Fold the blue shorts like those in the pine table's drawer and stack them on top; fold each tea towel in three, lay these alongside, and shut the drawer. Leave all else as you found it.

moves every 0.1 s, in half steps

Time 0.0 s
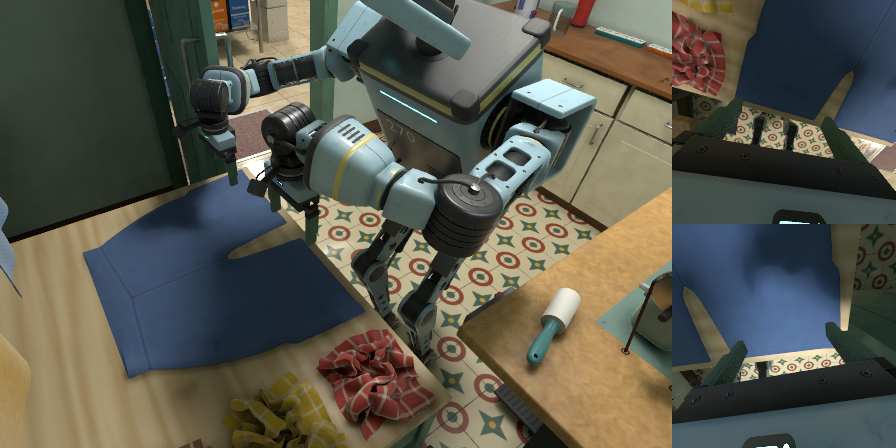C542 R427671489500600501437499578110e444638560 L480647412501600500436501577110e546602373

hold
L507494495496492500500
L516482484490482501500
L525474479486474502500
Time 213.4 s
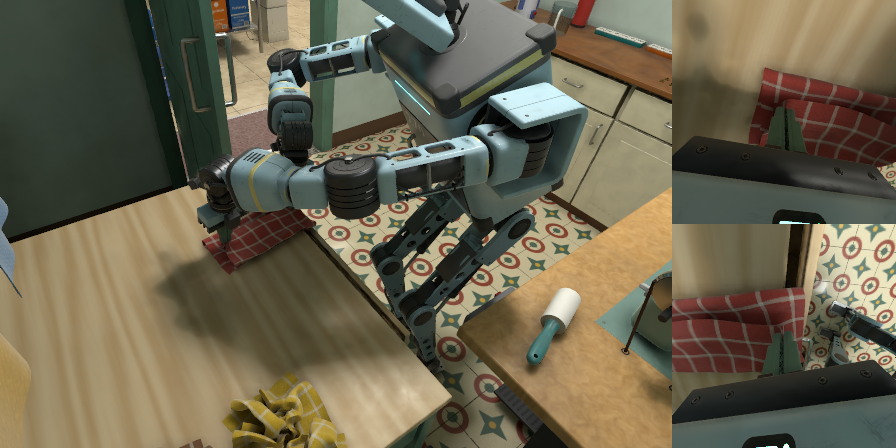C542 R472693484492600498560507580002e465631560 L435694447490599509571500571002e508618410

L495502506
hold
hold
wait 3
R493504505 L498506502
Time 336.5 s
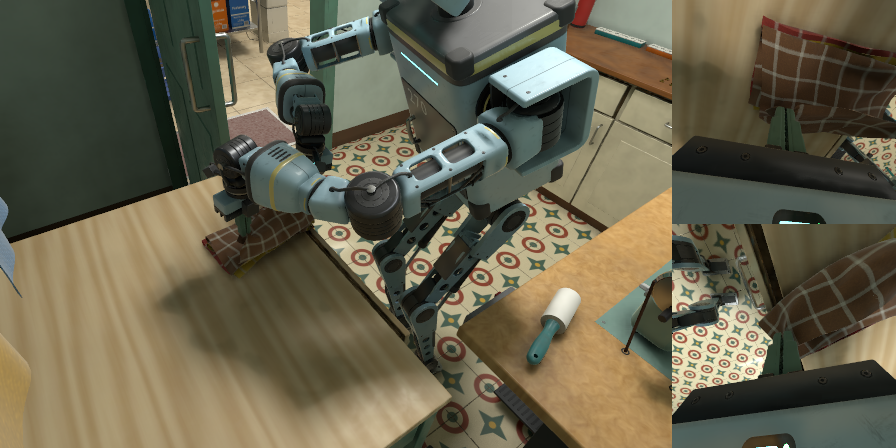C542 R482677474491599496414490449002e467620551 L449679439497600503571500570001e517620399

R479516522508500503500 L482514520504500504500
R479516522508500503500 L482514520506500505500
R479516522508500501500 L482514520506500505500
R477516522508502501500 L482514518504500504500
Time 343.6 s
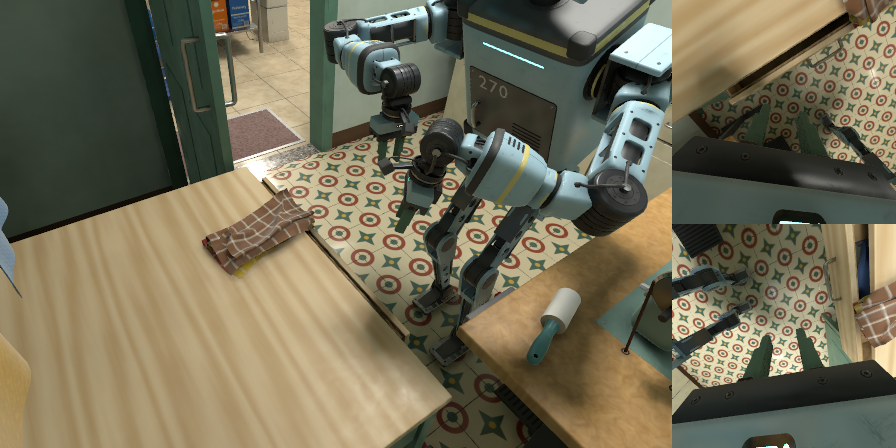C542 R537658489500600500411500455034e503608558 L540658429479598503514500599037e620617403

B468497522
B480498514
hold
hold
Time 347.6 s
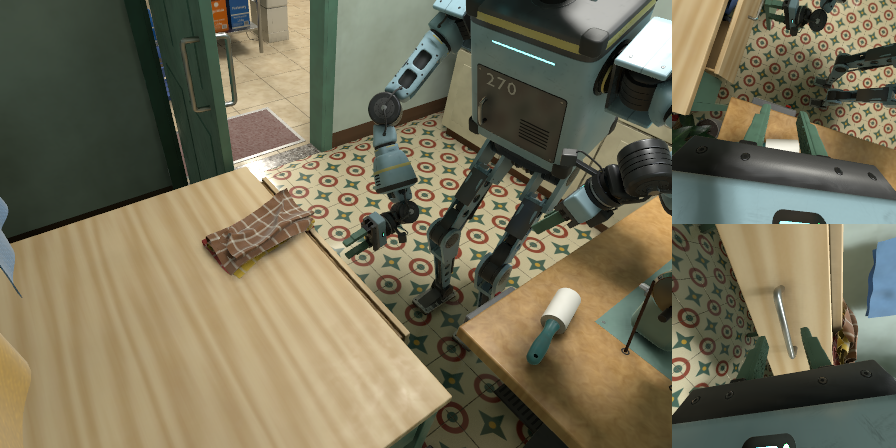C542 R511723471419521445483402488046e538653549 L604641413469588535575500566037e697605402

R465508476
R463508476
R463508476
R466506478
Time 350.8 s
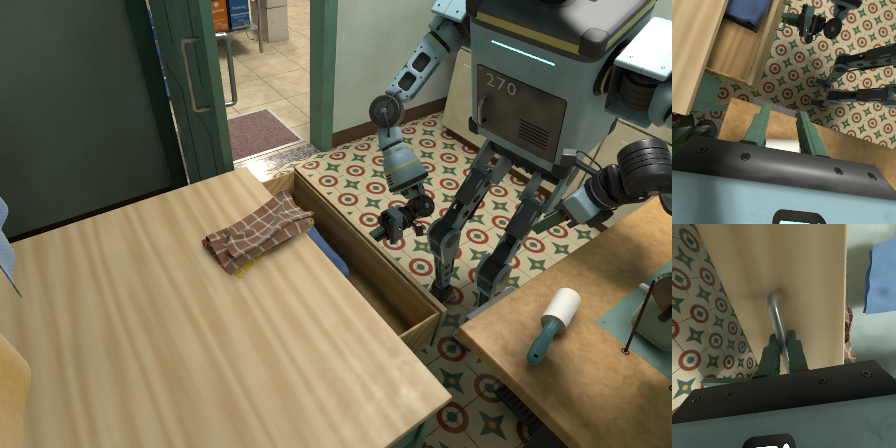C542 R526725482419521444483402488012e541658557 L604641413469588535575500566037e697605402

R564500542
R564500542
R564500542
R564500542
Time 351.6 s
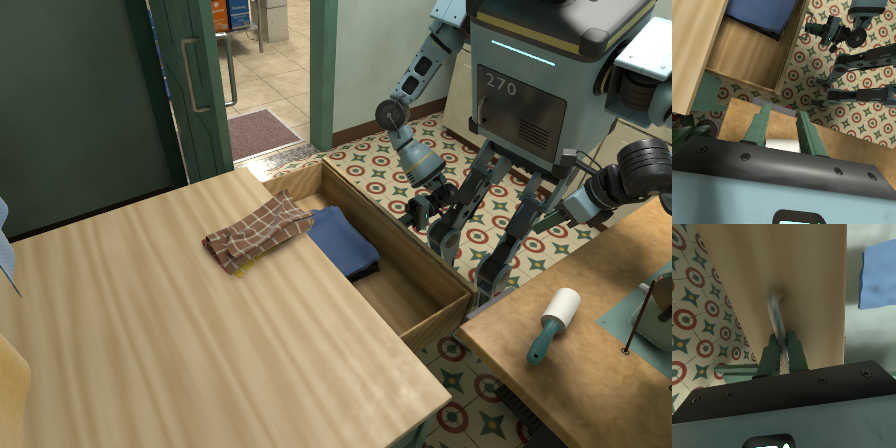C542 R548726497419520444483402488012e547665566 L604641413469588535575500566037e697605402

R566500542
R565500544
R565500544
R565500544
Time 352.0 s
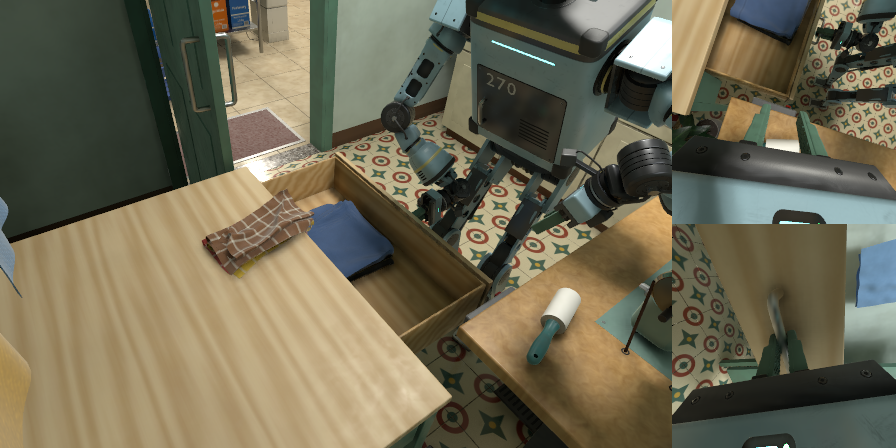C542 R559726505419520444483402488012e552668569 L604641413469588535575500566037e697605402

R558500537
R543500529
R532500520
R528500517
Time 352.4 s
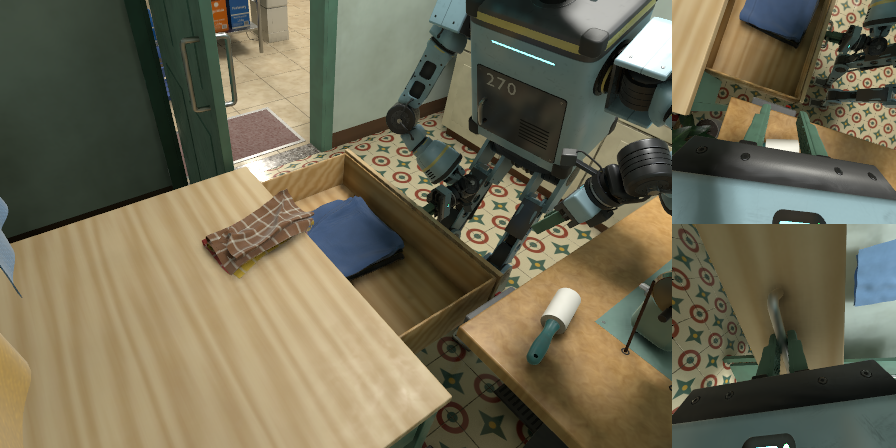C542 R567726510419520444484402489012e556670572 L604641413469588535575500566037e697605402

R528500517
R530500520
R526500517
hold
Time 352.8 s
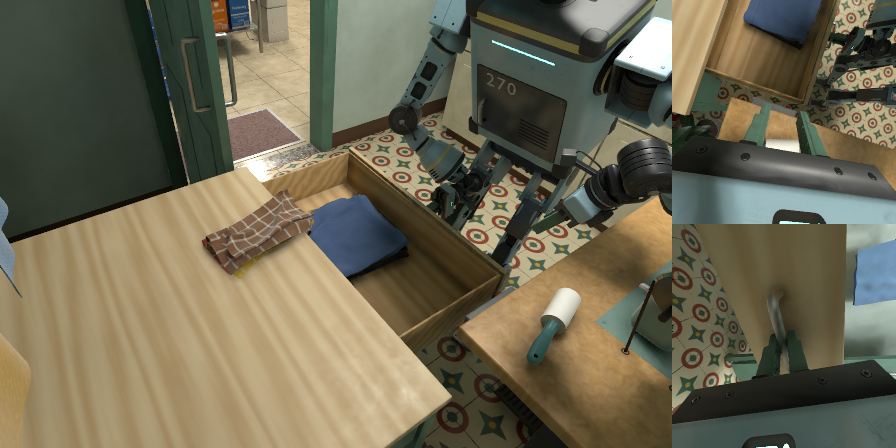C542 R570726513419520444484402489012e558671573 L604641413469588535575500566037e697605402

hold
hold
R500500500500500500500
hold
hold
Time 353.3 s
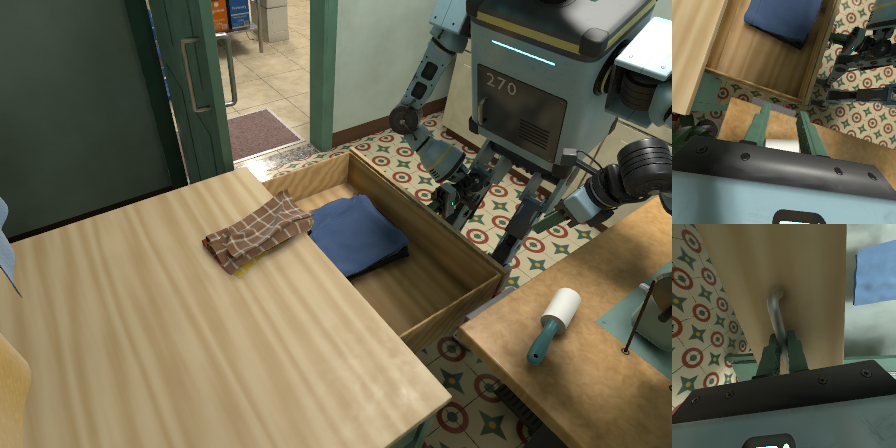C542 R570726513419520444484402489012e559671573 L604641413469588535575500566037e697605402

hold
R500500500500500500532
hold
hold
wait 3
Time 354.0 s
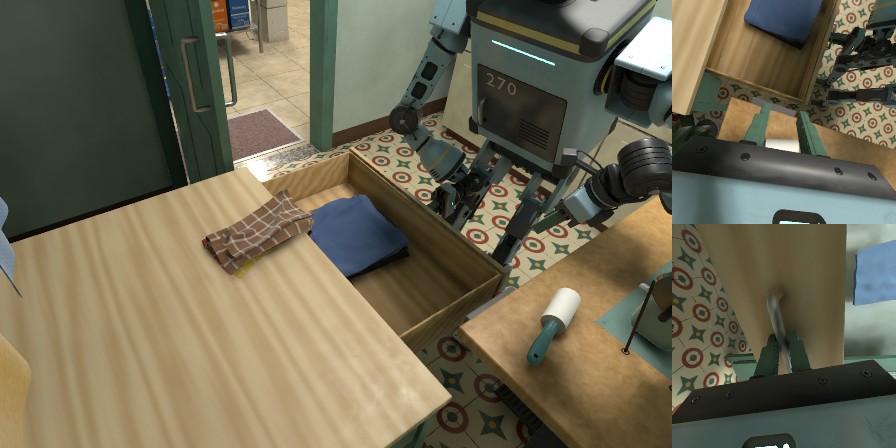C542 R570726513419520444484402489016e559671573 L604641413469588535575500566037e697605402

hold
hold
hold
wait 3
R513498512500488498500e494498521
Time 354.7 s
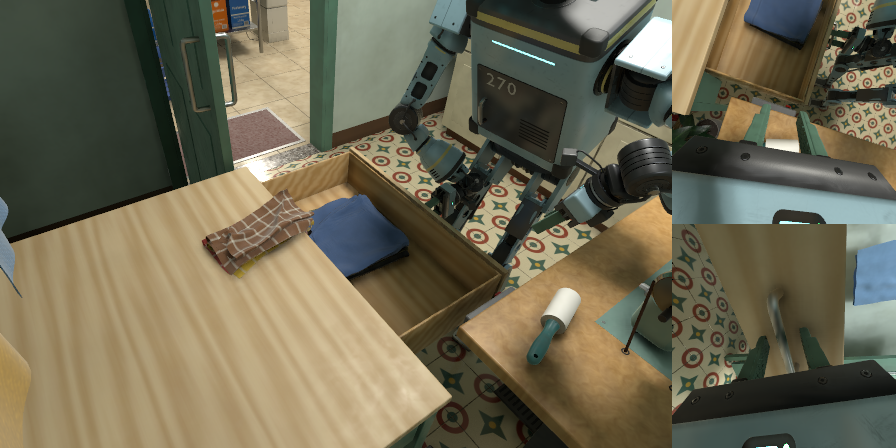C542 R570725513419520444484402489044e559671573 L604641413469588535575500566037e697605402

R524496521500476498500e487496541
R526496523500472498500e484494549
R522496519500470500500e483490546
R520494518500470500500e481488546
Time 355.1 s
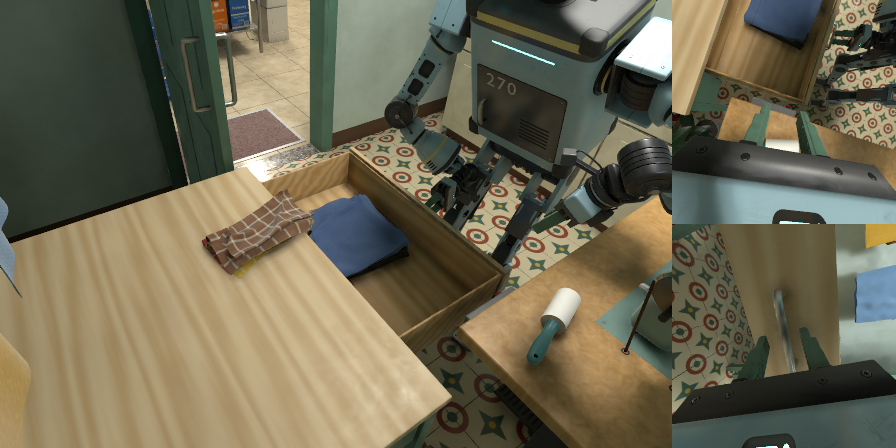C542 R575725517432521430485402485044e555669582 L604641413469588535575500566037e697605402

R518494518500470500500e481486546
R518494518500472500500e481486544
R516490518498472500500e479482542
R508468517500480498500
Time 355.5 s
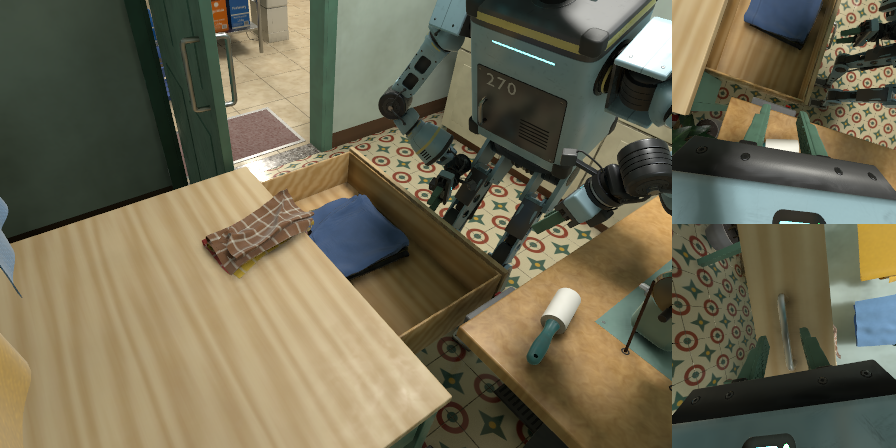C542 R579723521448521417488402482044e551666592 L604641413469588535575500566037e697605402

R494444515500490498500
R486432513502494500500
R486430513502494500500
R486430513502494500500
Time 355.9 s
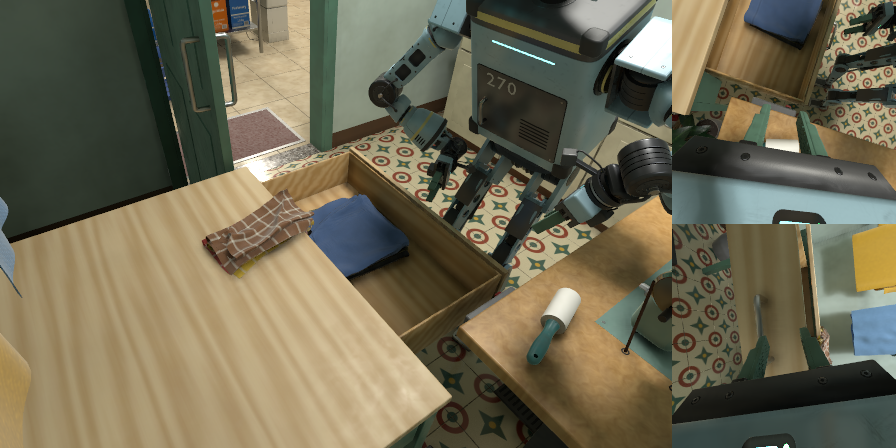C542 R577710524454523414488403480044e542659599 L604641413469588535575500566037e697605402

R486430513500494500500e471460545
R486430513500494498500e474458547
R488436515500494498500e475460539
R493460509
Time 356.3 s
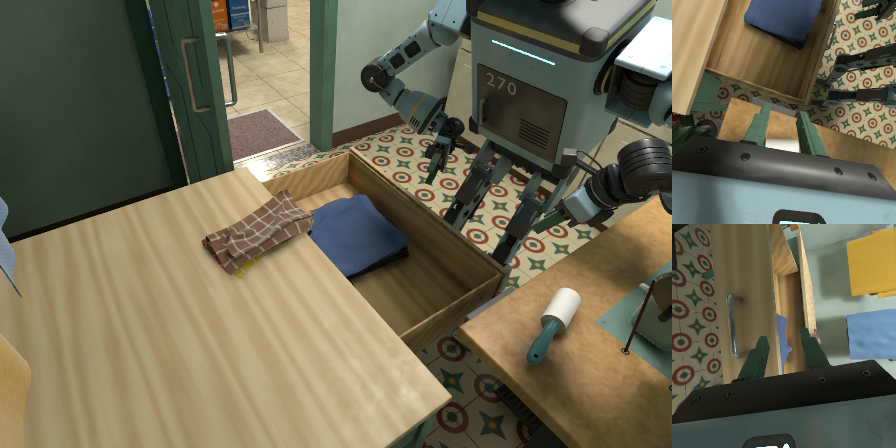C542 R575697527457525413488403478044e536650608 L604641413469588535575500566037e697605402

R498486502
hold
hold
R469480490502510500540
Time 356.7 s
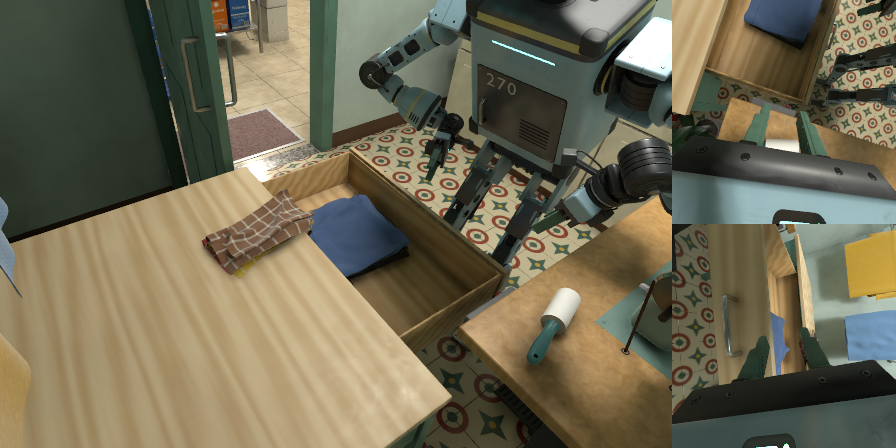C542 R574693527458524412489403478044e535649609 L604641413469588535575500566037e697605402

R438460481502520500540
R424450477502522500540e476476499
R424452477502522498538e476476495
R424450477502524498500e479478494
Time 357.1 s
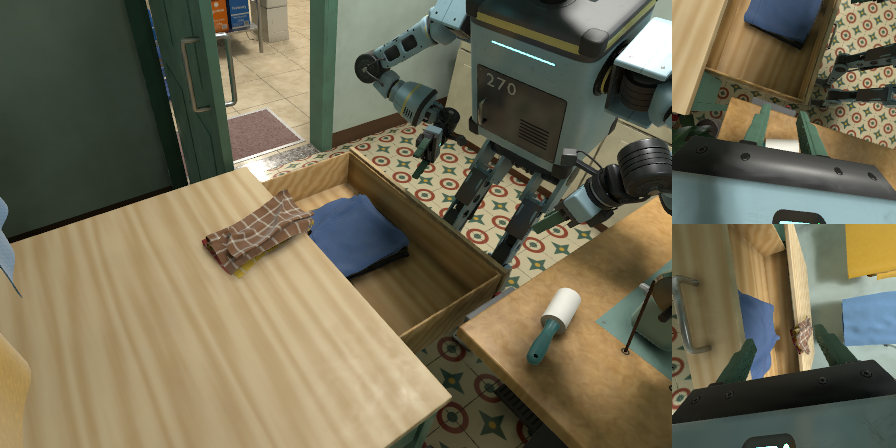C542 R560684523446526420485403479084e531644609 L604641413469588535575500566037e697605402

R424456477504524500500e479480492
R421480473502516500500e477476491
R419504469500508500500e475472493
R417518468500504500500e474472495
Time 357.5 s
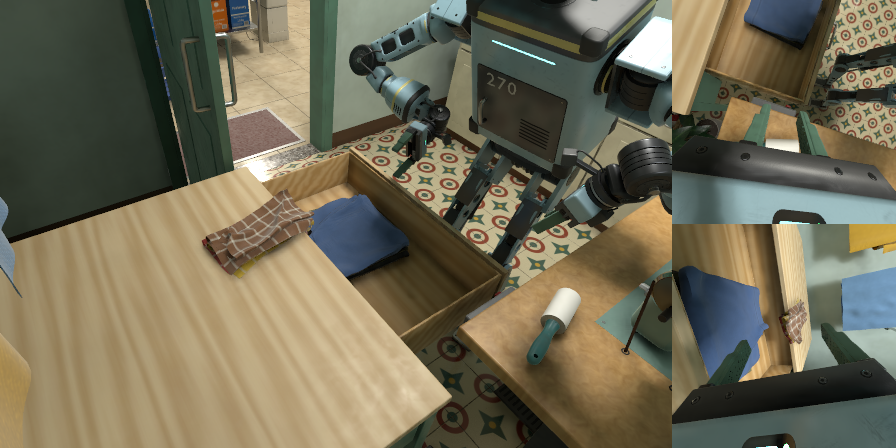C542 R545679518437527427482404479099e526639607 L604641413469588535575500566037e697605402

R417520468502502498500e477472493
R417520468502504498500e481476492
R415518468e483480488
R417520466500502498500e483484486
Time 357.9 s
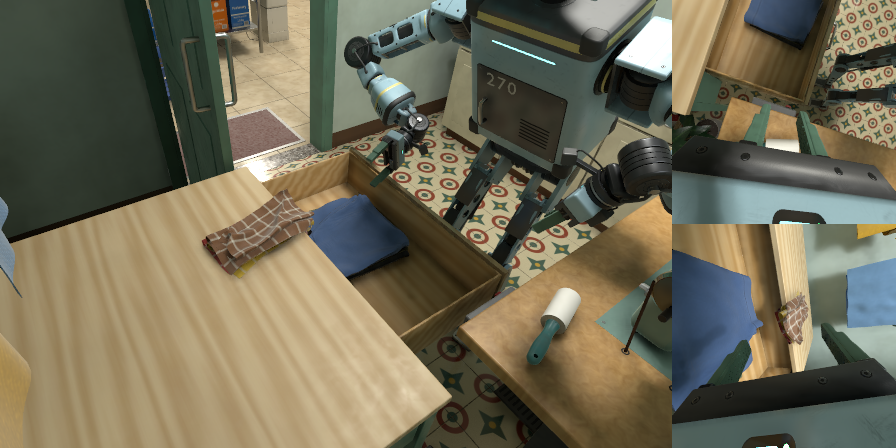C542 R525683510435528430481404479099e522634605 L604641413469588535575500566037e697605402

R417520468502504498500e484486484
R417518468e486488480
R417518468502502498500e486490478
R417520468500504498500e489494475
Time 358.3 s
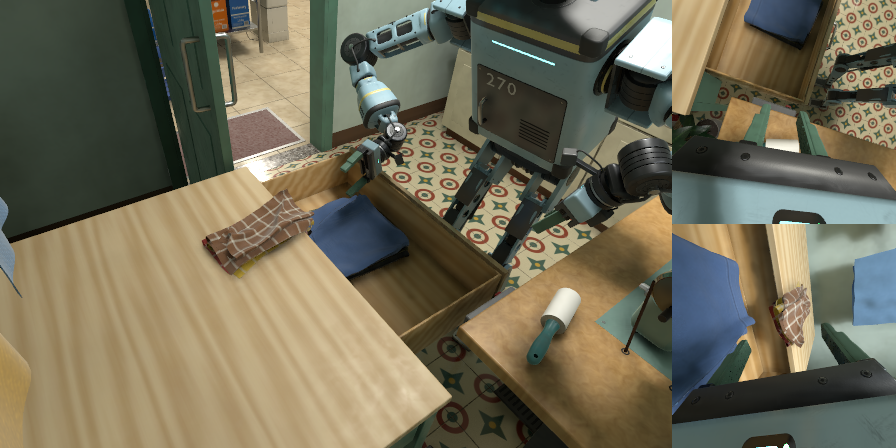C542 R509687503434529431480404479099e518632601 L604641413469588535575500566037e697605402

R417520466e489498471
R417518466502504500500e490498469
R423518471e492500469
R452510482
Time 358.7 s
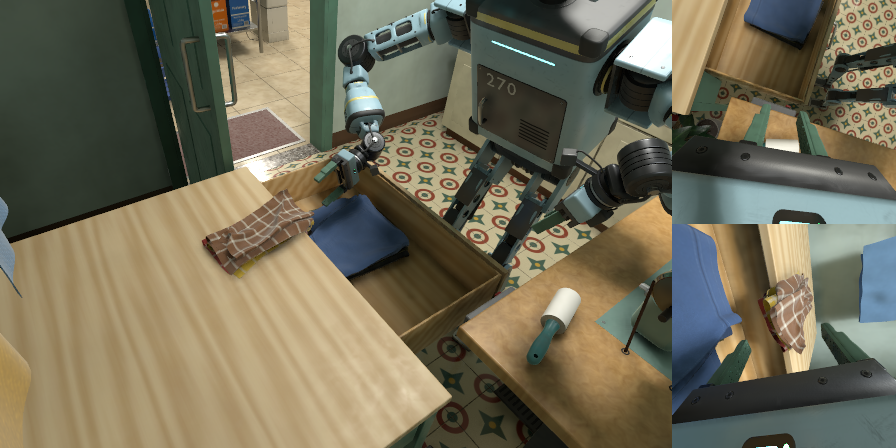C542 R491691496432530433479405479099e516631595 L604641413469588535575500566037e697605402

R485504494500500498500
hold
hold
hold
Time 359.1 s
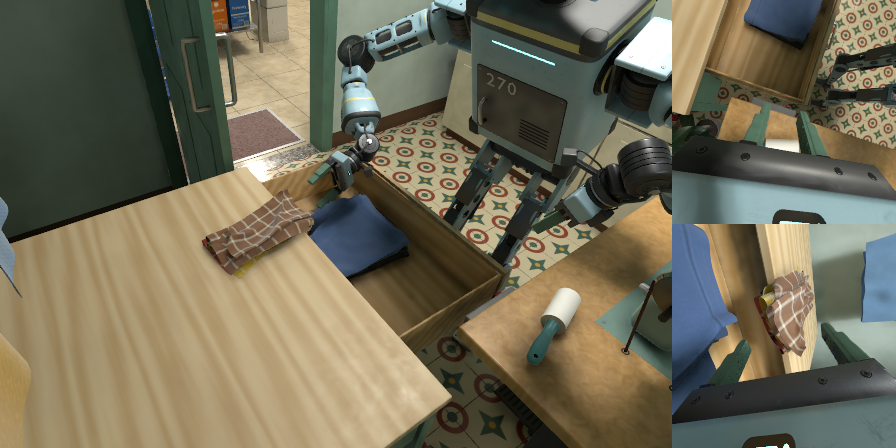C542 R487692495432531433478405478099e516631594 L604641413469588535575500566037e697605402

hold
R493510493495500506500
R483518486491500509500
R480522484491500511500
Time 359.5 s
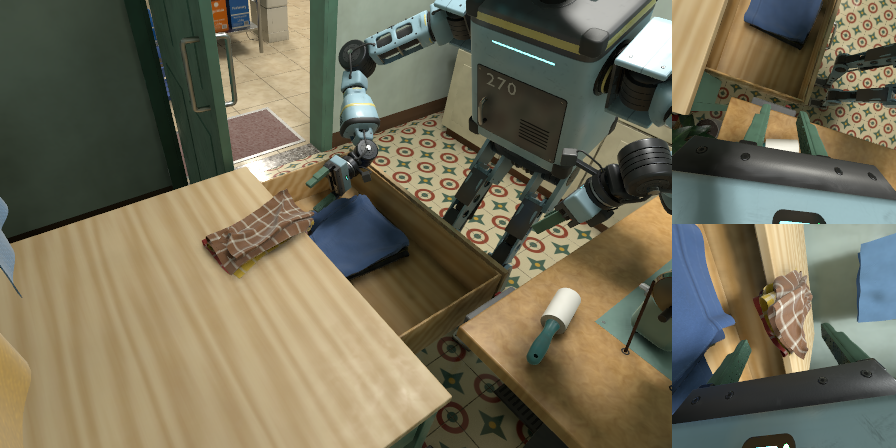C542 R485694493431525432482403483099e517634592 L604641413469588535575500566037e697605402

R480518484491502511500
R482520484489502511500
R482518484489500511500
R489512491
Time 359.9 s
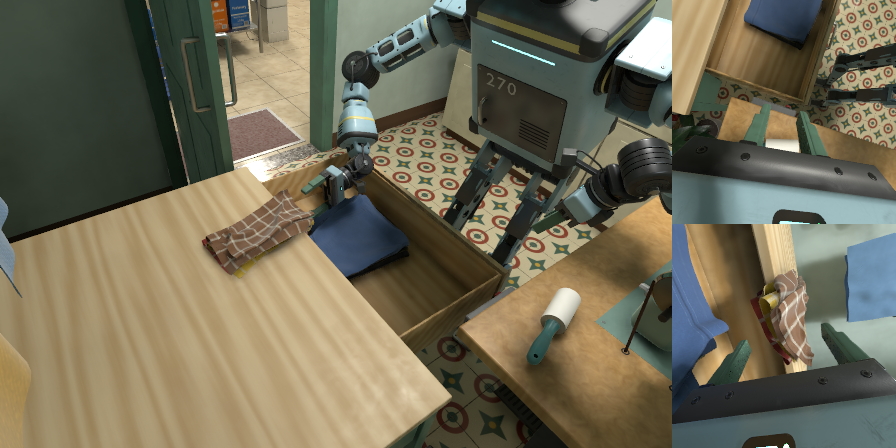C542 R481698490429515431489401489099e520640586 L604641413469588535575500566037e697605402

hold
R498500500
R500500500
R498500498
R491500491
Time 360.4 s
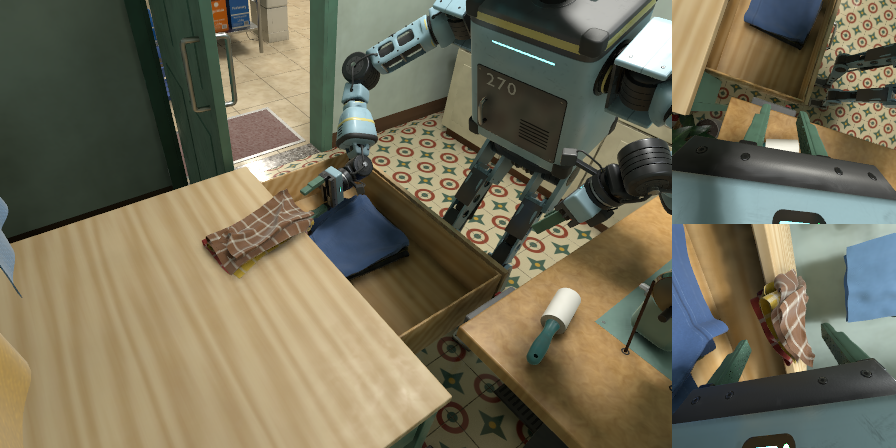C542 R481698489429514431490401490099e520640585 L604641413469588535575500566037e697605402

R482500482
R478500479
R478500479
R480500480
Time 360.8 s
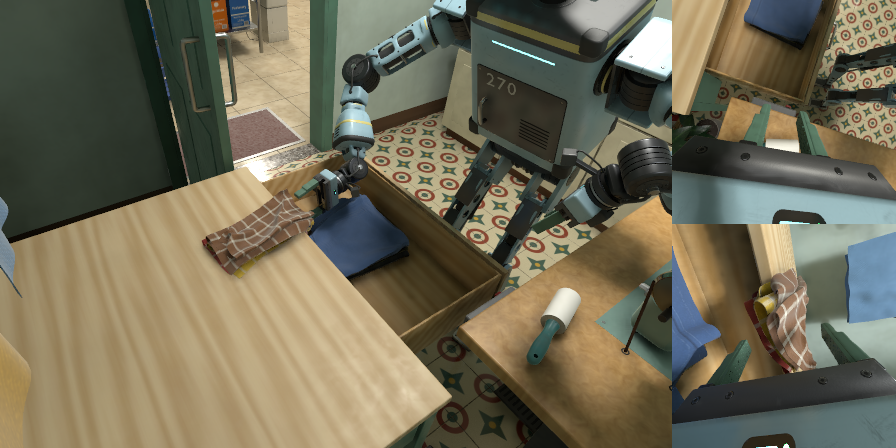C542 R477698486429514431490401490099e520641582 L604641413469588535575500566037e697605402

R480500480e497498473
R478500479
R480500480
R487500488
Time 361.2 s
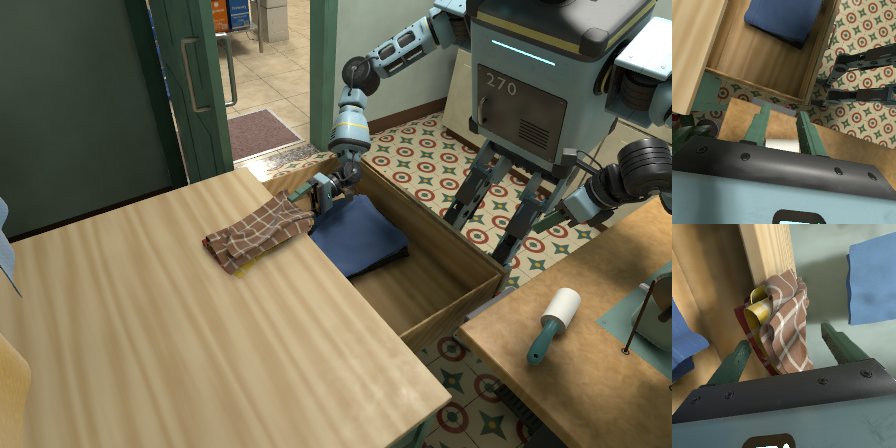C542 R472698481429514431490401490099e520641576 L604641413469588535575500566037e697605402

hold
L500500500
hold
R500500502498500502487
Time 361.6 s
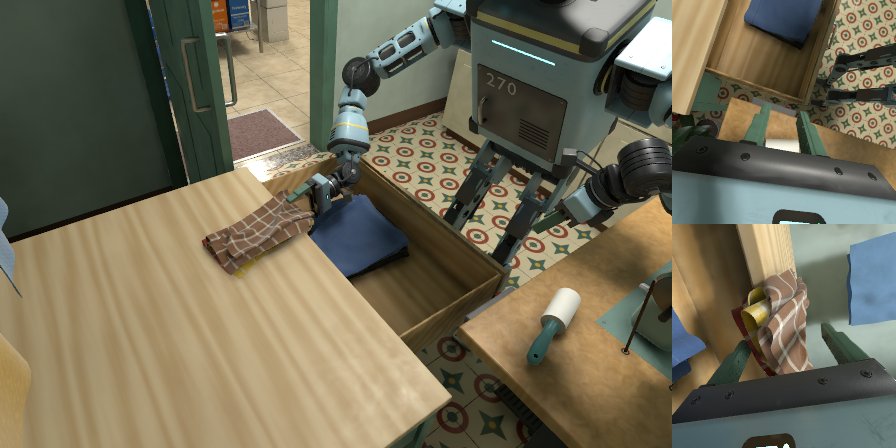C542 R471698480429514431490401490097e520641576 L604641413469588535575500566037e697605402

R502498502
R506496503500500500485
R504492504
R504490504500500500490
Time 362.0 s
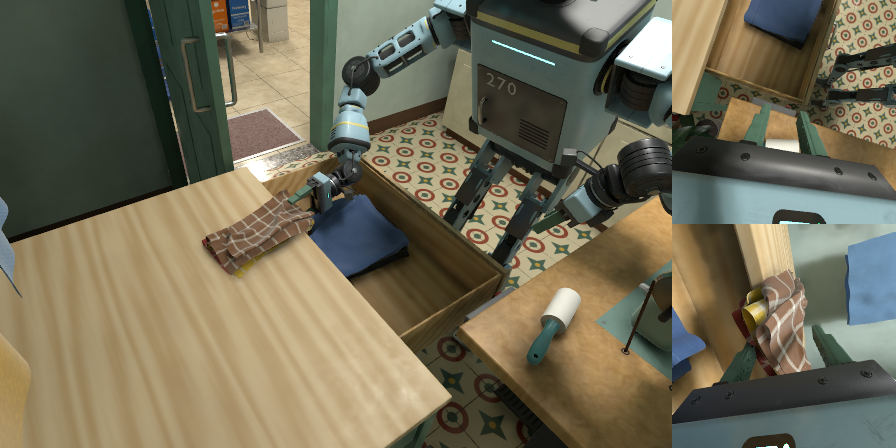C542 R472697481429514431490401490075e520640577 L604641413469588535575500566037e697605402

R504492504
R504492504500500500490
R504492504
R506494505500500500489
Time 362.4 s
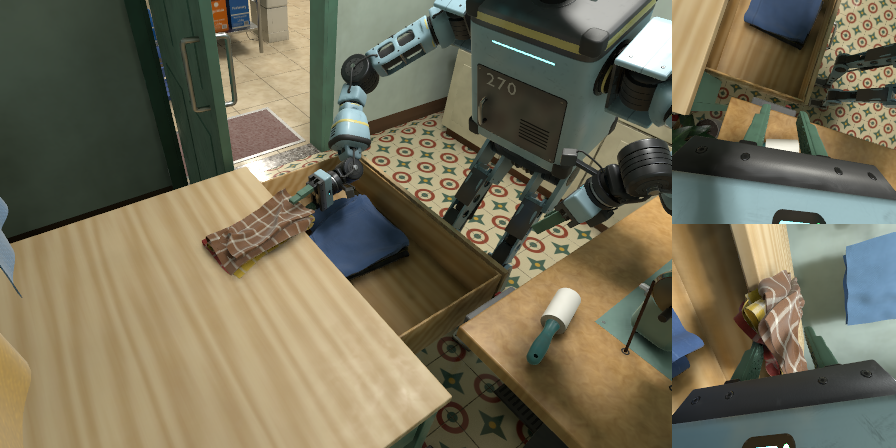C542 R473695482429514431490401490048e519640579 L604641413469588535575500566037e697605402

R506496503
R500496500500500500490
R496498498
R494500495500500500492
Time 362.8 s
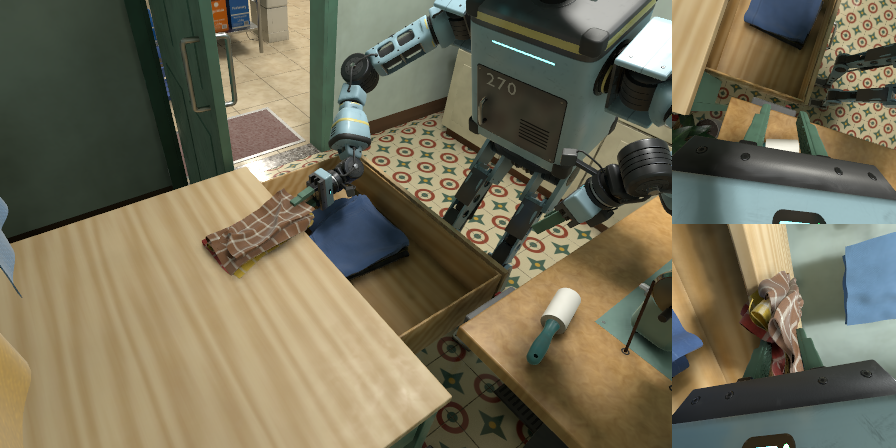C542 R473695482429514431490401490028e519639579 L604641413469588535575500566037e697605402

R495502493
R493504493500500500492
R496506496
R500508498500500500480
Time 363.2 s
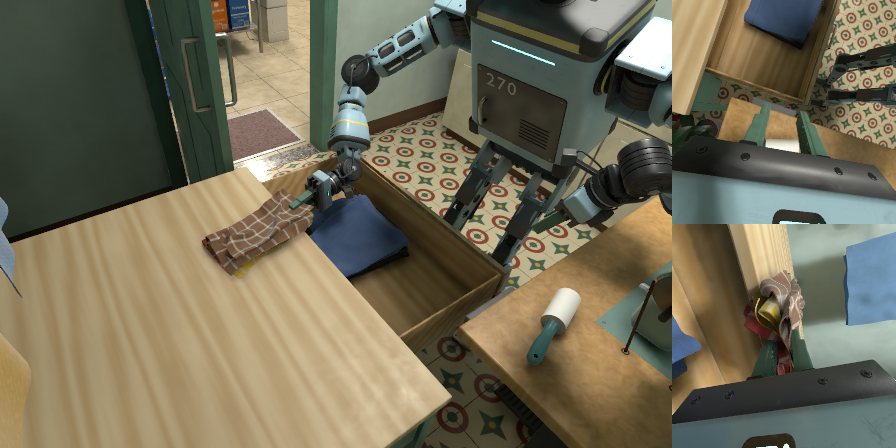C542 R472696481429514431490401490019e520640578 L604641413469588535575500566037e697605402

R500510502
R500508502
hold
hold
R500502500
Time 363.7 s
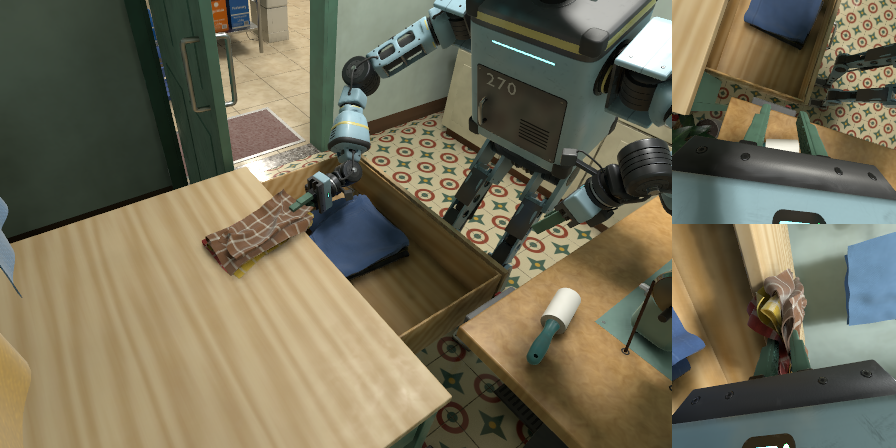C542 R472697481429514431491401490016e520641577 L604641413469588535575500566037e697605402

hold
hold
hold
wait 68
R500490500502500496500
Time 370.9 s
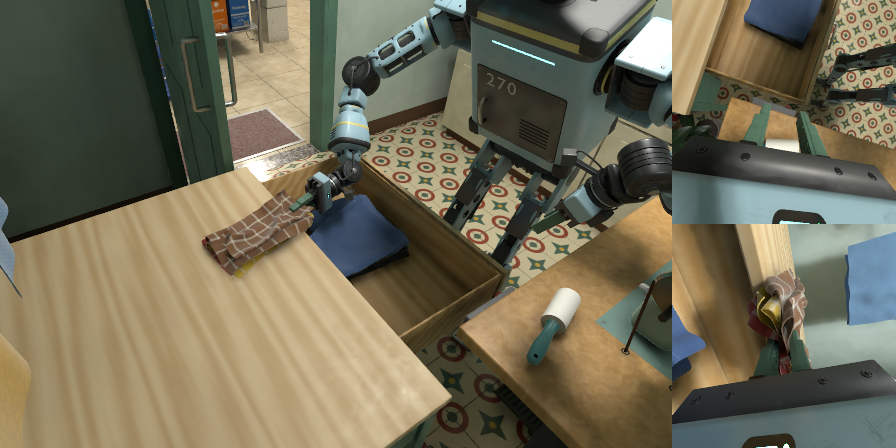C542 R472697481429514431490401490016e520641577 L604641413469588535575500566037e697605402

R502480500507500491500
R502474500509500489500
R504476500511498489500
R502476502511500489500
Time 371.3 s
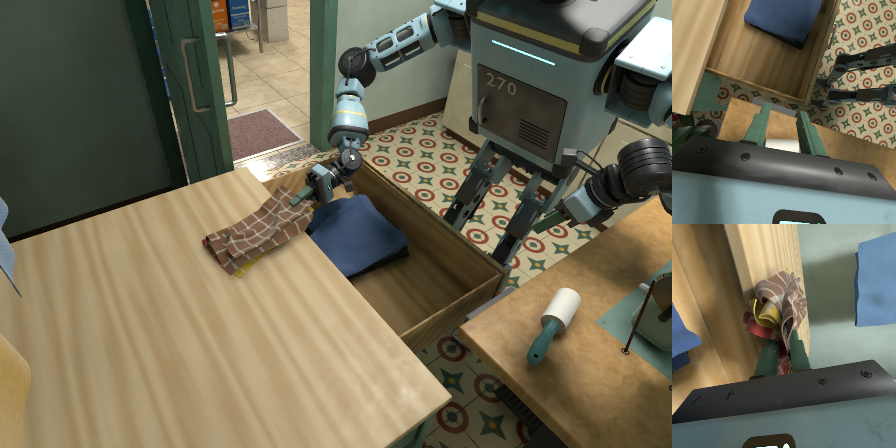C542 R473692481431524432483403483013e517636581 L604641413469588535575500566037e697605402

R504476502510500487500
R504476500510500487500e481462508
R504476500511498489500
R502476500511500489500
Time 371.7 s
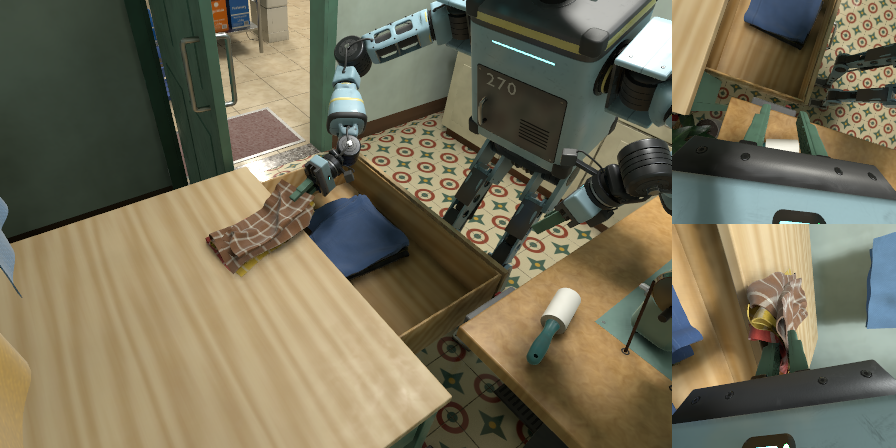C542 R473687481433535434475407475012e513628583 L604641413469588535575500566037e697605402

R502476502509500489500
R500468502509500489500
R500460500509500489500
R500456498511500491500
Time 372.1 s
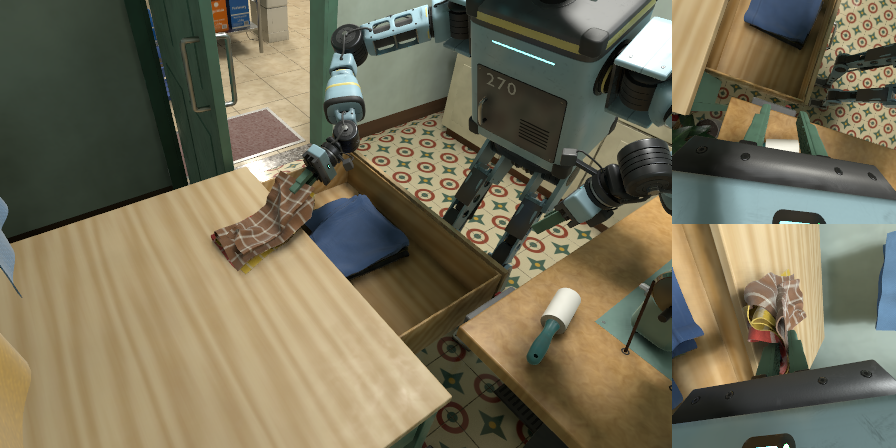C542 R474681482436544437468410470012e510620584 L604641413469588535575500566037e697605402

R498458500511500491500
R498458498509500489500
R498456498509502489500
R498456500509502491500
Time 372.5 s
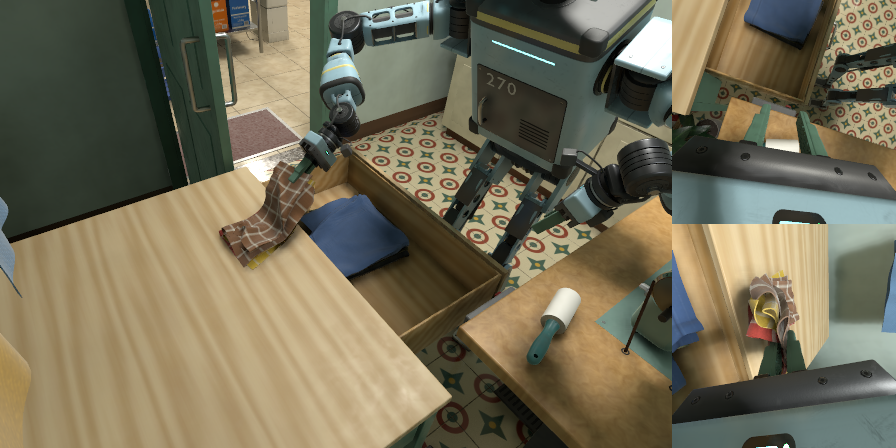C542 R473671481440554442461416462008e508611584 L604641413469588535575500566037e697605402

R498456500509500491500e491452495
R498458500509500489500
R498456498509500489500
R498458500511502489500
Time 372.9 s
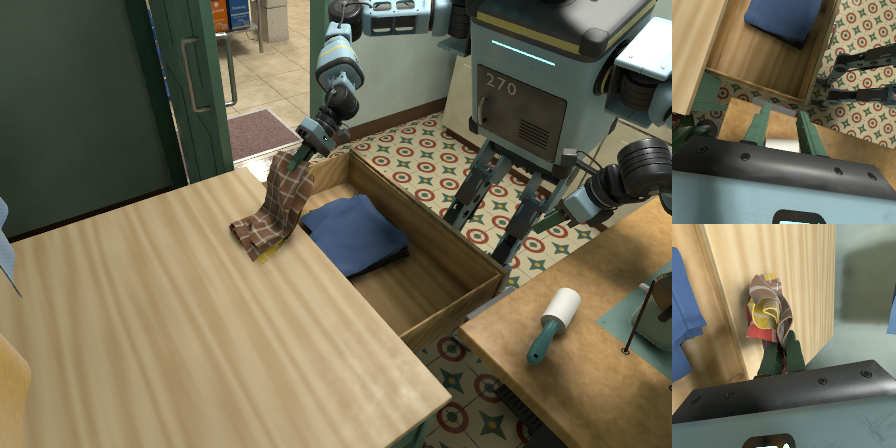C542 R473661481444563446455422457008e506602583 L604641413469588535575500566037e697605402

R498456500511502489500
R500456498509500491500
R500458500507500493500
R500458500505502493500
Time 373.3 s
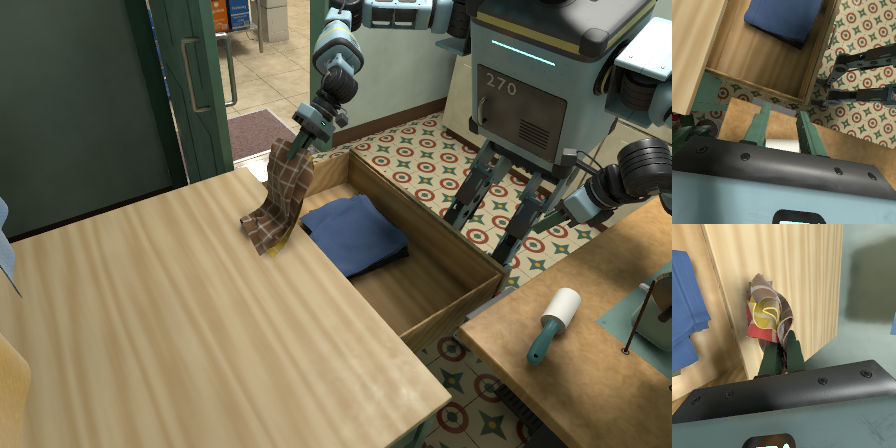C542 R473652481448569450450428453008e505594582 L604641413469588535575500566037e697605402

R500456500505502493500
R500456500507502495500e501466494
R500456500507502495500e501466492
R500456500507502493500e502468496
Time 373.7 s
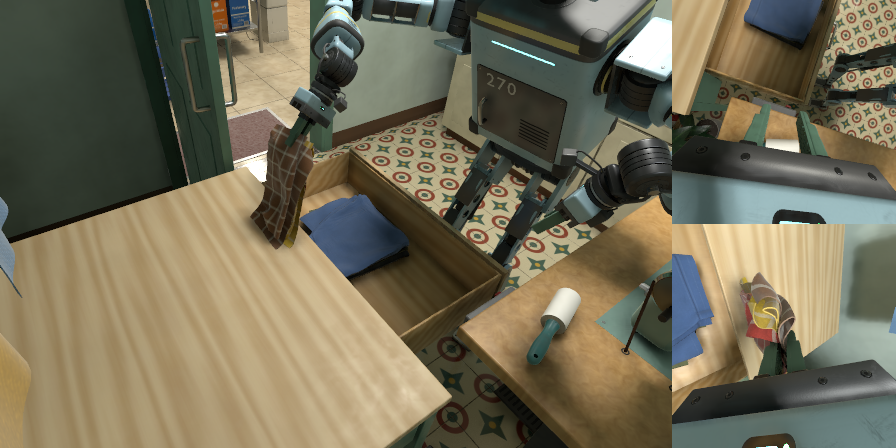C542 R473643481450573454446432450008e506587582 L604641413469588535575500566037e697605402

R500458500507500493500
R500456500505500493500
R500460500507502493500
R500456500507502495500
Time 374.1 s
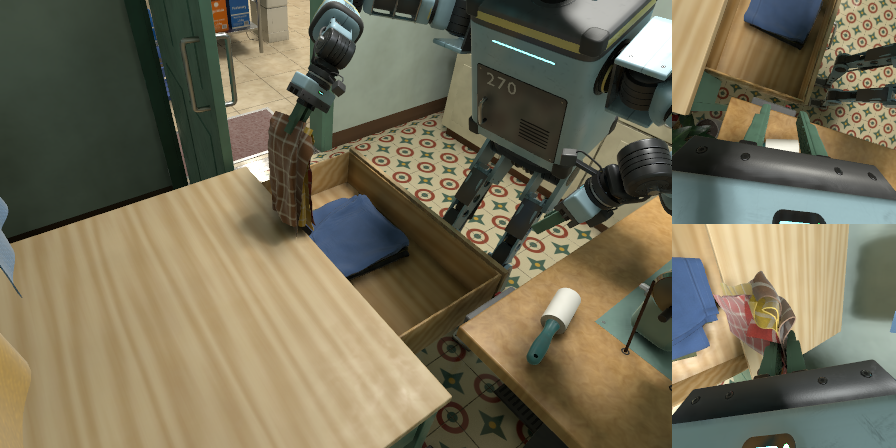C542 R473634481454578458442437448008e506582581 L604641413469588535575500566037e697605402

R500454500507502493500
R500456502507502493500
R500460500505500494500
R500476500502500496500
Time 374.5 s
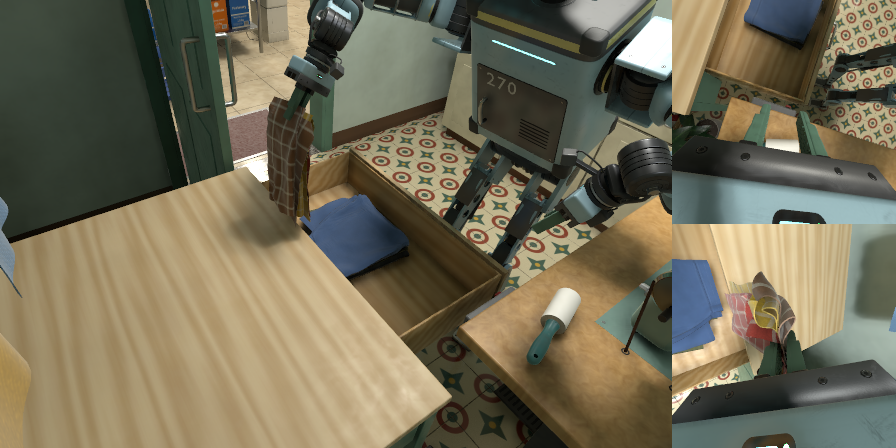C542 R473625481457581461439442446008e507578579 L604641413469588535575500566037e697605402

R500490500
hold
hold
hold
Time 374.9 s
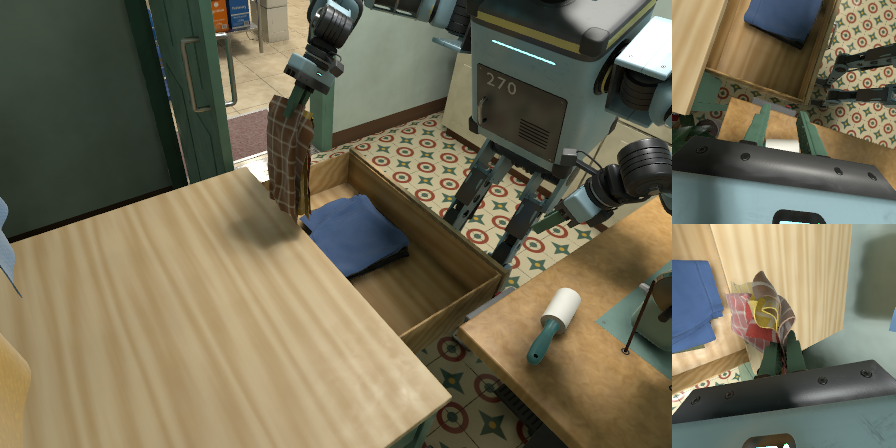C542 R473625481457582461439442446008e507577579 L604641413469588535575500566037e697605402

hold
hold
hold
hold
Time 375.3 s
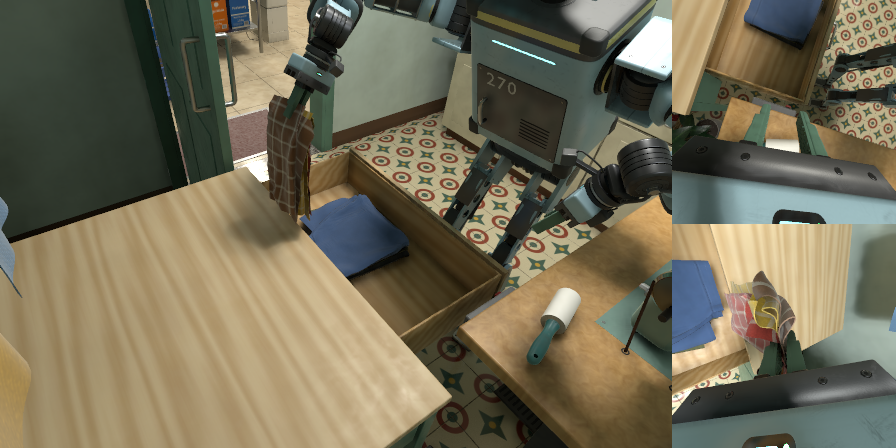C542 R473625481457581461439442446008e507577579 L604641413469588535575500566037e697605402

hold
hold
hold
hold
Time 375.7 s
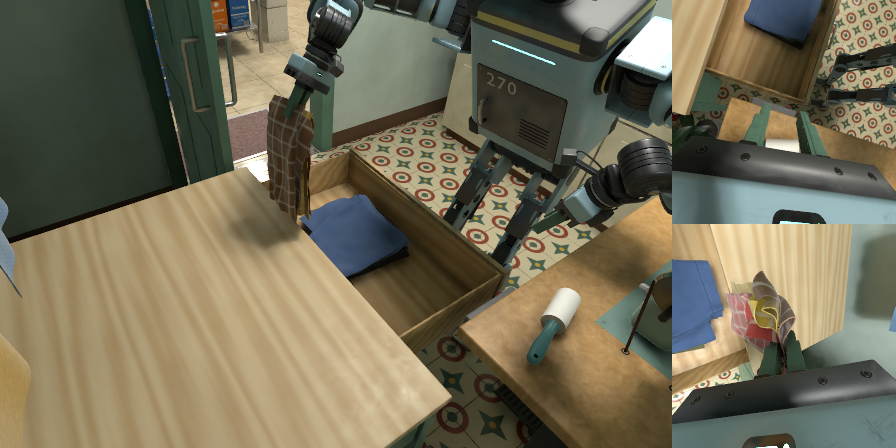C542 R473625481457581461439442446008e507577579 L604641413469588535575500566037e697605402

hold
hold
hold
hold
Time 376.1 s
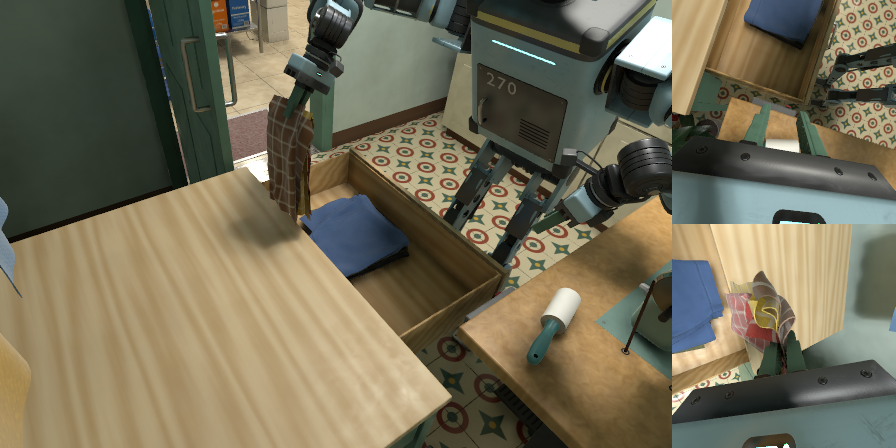C542 R473625481457582461439442446008e507577579 L604641413469588535575500566037e697605402

hold
hold
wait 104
R516500486
R532500469500502500500e501490470
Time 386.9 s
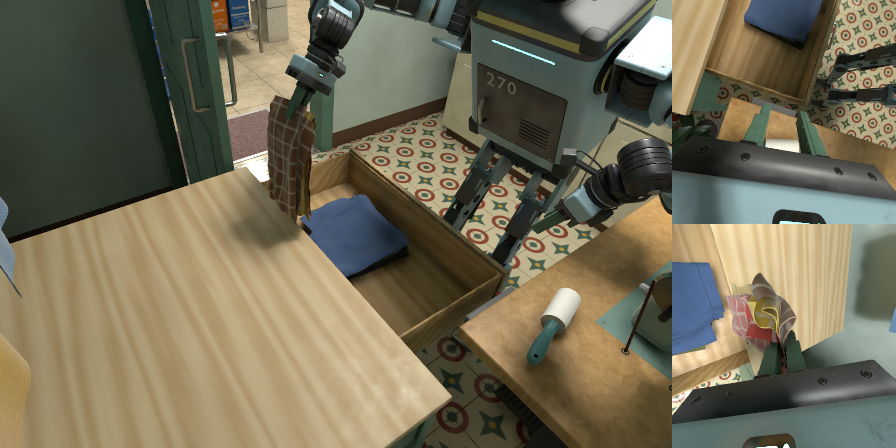C542 R475625479457581461439442446008e507577578 L604641413469588535575500566037e697605402

R539500462e504484464
R539500462500502500500
R537494462500502500500
R538508464502504500500
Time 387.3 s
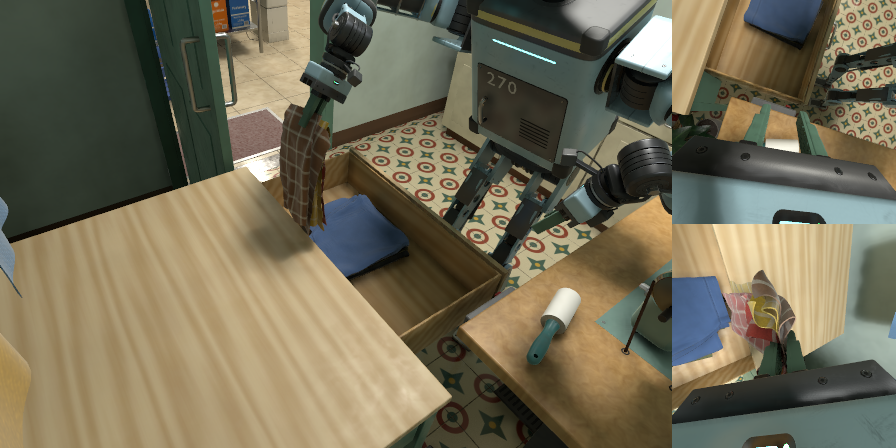C542 R482625472456581462438442447008e508575570 L604641413469588535575500566037e697605402

R537498462
R538498464500502500500
R538500464498502500500
R538500464
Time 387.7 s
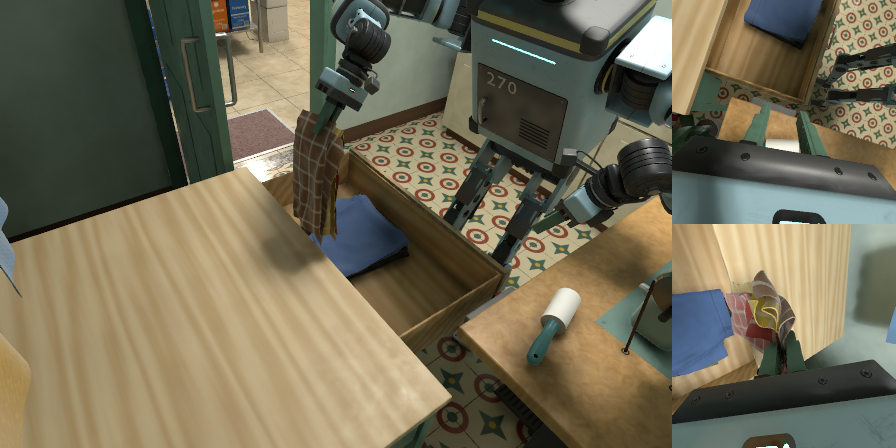C542 R491625463454581462438441449008e509575561 L604641413469588535575500566037e697605402

R536500464500502500500e511492461
R536500464500504500500e513490459
R538500464e515490457
R539494462
